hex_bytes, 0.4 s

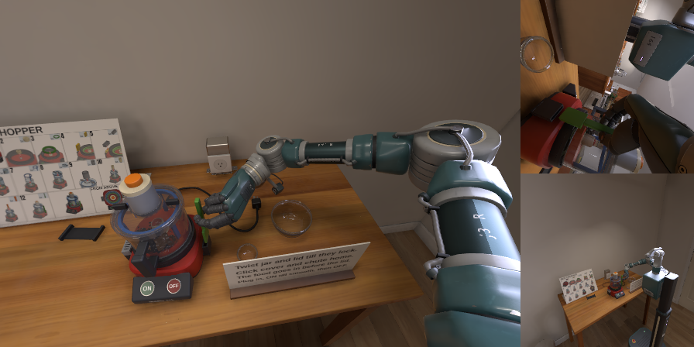R -133 384 283, -92 38 -9, 8 -2 -100, 8, tips 15 34 123, 23 58 125, 5 57 125, -10 43 56, -22 41 51. Base. Camera 556, 0 67 74, 100 0 0

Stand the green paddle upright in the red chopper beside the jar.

8247F28887AC82D7A3FFF800800800800800800800800800800800800800800800800800800
